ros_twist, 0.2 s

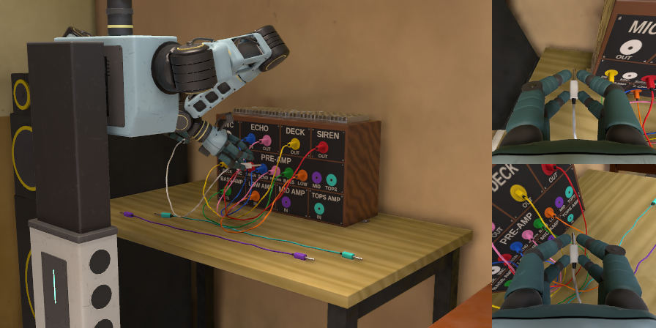R 401 -89 206, 69 -45 -57, -68 -67 -30, 6, tips 19 -11 131, 19 11 131, -19 13 132, -19 -13 131. L 500 264 236, 82 18 -55, 19 -98 -4, 6, tips 18 11 131, 19 -11 131, -19 -13 131, -19 13 131. Base. Camera -914 -1268 511, 73 66 -18, 67 -75 0

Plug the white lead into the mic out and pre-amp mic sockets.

right_twist: {linear: {x: 0.045, y: 0.229, z: 0.041}, angular: {x: 0.09, y: -0.08, z: 0.63}}
right_gripper: {position: 0.006}
right_thumb: {thumb_x: 0.000, thumb_y: 0.000, thumb_z: 0.000}
right_index: {index_x: 0.000, index_y: 0.000, index_z: 0.000}
right_middle: {middle_x: 0.000, middle_y: -0.005, middle_z: -0.003}
right_ring: {ring_x: 0.000, ring_y: 0.000, ring_z: 0.000}
left_twist: {linear: {x: 0.001, y: -0.002, z: 0.000}, angular: {x: 0.01, y: 0.01, z: 0.00}}
left_gripper: {position: 0.006}
left_thumb: {thumb_x: 0.000, thumb_y: 0.000, thumb_z: 0.000}
left_index: {index_x: 0.000, index_y: 0.000, index_z: 0.000}
left_middle: {middle_x: 0.000, middle_y: 0.000, middle_z: 0.000}
left_ring: {ring_x: 0.000, ring_y: 0.000, ring_z: 0.000}
cmd_vel: {linear: {x: 0.000, y: 0.000}, angular: {z: 0.00}}
